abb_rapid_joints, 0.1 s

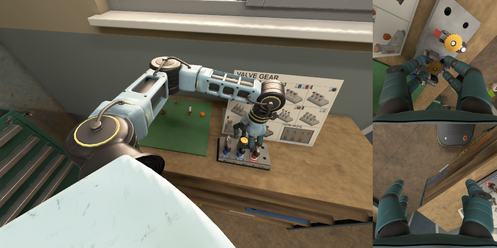R joints -5 135 22 118 -44 80 125, 376 -263 304, 0 0 -100, 0 100 0, 112, tips 19 -66 131, 19 66 131, -19 66 131, -19 -66 131. L joints 85 42 -89 103 -94 89 -50, 467 146 109, 0 0 -100, -35 -94 0, 33, tips 19 24 131, 19 -25 131, -19 -25 131, -19 25 131. Torso joints 691. Base. Head 51 50. Camera 102 59 566, 40 50 -77, 78 -63 0
T_ROB_R: MoveAbsJ [-5.2,135.1,22.3,118.1,-44.0,80.1,125.3], vmax, fine, tool0;
T_ROB_R: g_MoveTo 111.7;
T_ROB_R: Set_thumb [18.6,-65.8,131.2];
T_ROB_R: Set_index [18.6,65.7,131.2];
T_ROB_R: Set_middle [-18.6,65.7,131.2];
T_ROB_R: Set_ring [-18.6,-65.7,131.2];
T_ROB_L: MoveAbsJ [84.5,41.8,-88.5,102.7,-94.4,88.8,-49.5], vmax, fine, tool0;
T_ROB_L: g_MoveTo 33.1;
T_ROB_L: Set_thumb [18.5,24.5,131.2];
T_ROB_L: Set_index [18.6,-24.8,131.2];
T_ROB_L: Set_middle [-18.6,-25.0,131.3];
T_ROB_L: Set_ring [-18.6,24.8,131.3];
Set_torso [690.8];
Set_base [0.0,0.0,0.0];
Set_head [50.9,50.1];

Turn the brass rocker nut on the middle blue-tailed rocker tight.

T_ROB_R: MoveAbsJ [-5.2,135.1,22.3,118.0,-44.0,80.2,125.3], vmax, fine, tool0;
T_ROB_L: MoveAbsJ [83.9,41.8,-87.7,102.7,-94.8,89.2,-9.5], vmax, fine, tool0;
T_ROB_L: g_MoveTo 33.0;
T_ROB_L: Set_thumb [18.5,24.4,131.2];
T_ROB_L: Set_index [18.6,-24.6,131.2];
T_ROB_L: Set_middle [-18.6,-25.0,131.4];
T_ROB_L: Set_ring [-18.6,25.6,131.4];
Set_base [0.0,-0.1,0.0];
